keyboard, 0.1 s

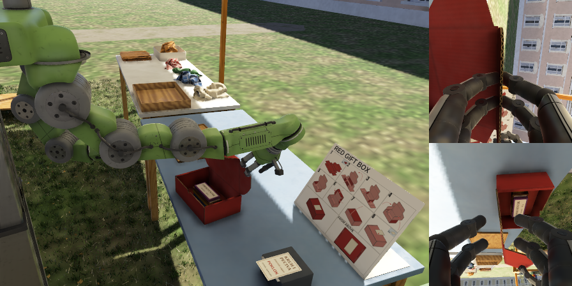R 157 605 1029, -30 82 49, -87 -2 -50, 36, tips 18 -26 146, 18 26 147, -18 26 147, -18 -26 146. L -11 589 1188, 83 23 50, 20 -97 12, 0, tips 18 5 146, 18 -7 145, -18 -7 146, -18 5 145. Base. Camera 848, 1 45 90, 100 -3 0

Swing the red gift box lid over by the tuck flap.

L> f8 i3 l5
